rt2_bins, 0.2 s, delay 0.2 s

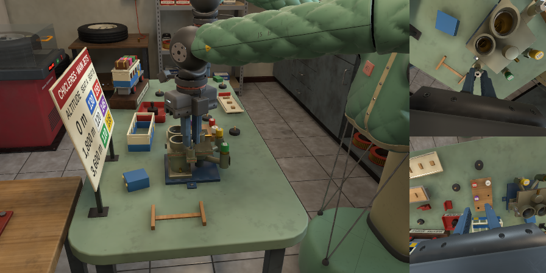R 742 50 209, 0 0 -100, -11 99 0, 32. L 805 339 133, 1 0 -100, -87 -49 -1, 15. Base. Camera 854 1017 496, -10 -88 -46, -99 11 1

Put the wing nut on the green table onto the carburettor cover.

0 128 128 128 128 128 128 181 128 128 128 127 128 57 255 128 128 128
